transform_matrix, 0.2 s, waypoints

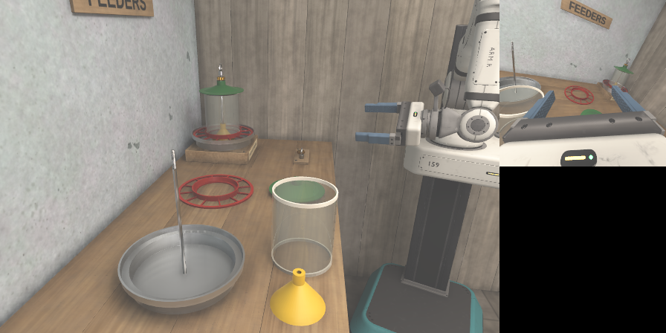R 435 -192 1081, 8 -99 -7, -93 -10 36, 110. Base. Camera 1275 -2 1296, -79 -49 -37, -52 85 -1
matrix: 0.367 -0.927 0.079 0.435 -0.036 -0.099 -0.994 -0.192 0.929 0.362 -0.069 1.081; gripper: 0.110
base: 0.000 0.000 0.000

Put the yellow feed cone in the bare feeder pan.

matrix: 0.368 -0.927 0.078 0.435 -0.036 -0.098 -0.995 -0.193 0.929 0.363 -0.069 1.081
base: 0.029 0.000 0.001
